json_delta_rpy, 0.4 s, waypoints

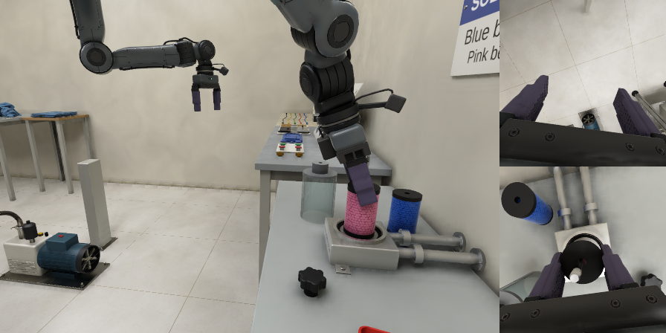R 452 -534 121, 31 -22 -93, -58 -82 0, 52. L 409 220 220, 2 -5 -100, -90 -43 1, 94. Base. Camera 67 -870 297, 42 87 -27, 90 -43 0

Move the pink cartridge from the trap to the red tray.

{"right": {"position": {"x": 0.0, "y": -0.3, "z": 34.1}, "rotation": {"roll": 0.3, "pitch": 0.4, "yaw": 0.0}, "grip": 0.45}, "left": {"position": {"x": -0.4, "y": 0.1, "z": 0.0}}}
